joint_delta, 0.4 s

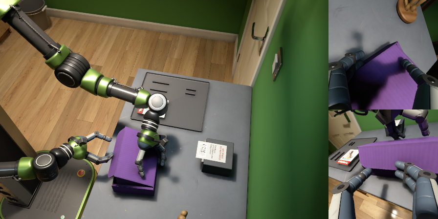R joints -18 -19 105 77 -50 28, 477 15 97, 81 42 -40, 40 -91 -14, 49, tips 0 -33 145, 12 33 146, -12 33 147. L joints -7 31 54 69 -90 56, 659 -22 85, 23 -56 -80, -50 -77 40, 81, tips 0 49 146, 12 -47 146, -12 -51 146. Torso joints 681. Base. Camera 801 -461 1062, -13 58 -80, 98 22 0

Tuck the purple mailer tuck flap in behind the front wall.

R519546503426433657503t500499500i500504502m500501500 L498474538498513494482t500500500i500500500m500516500 B500500500
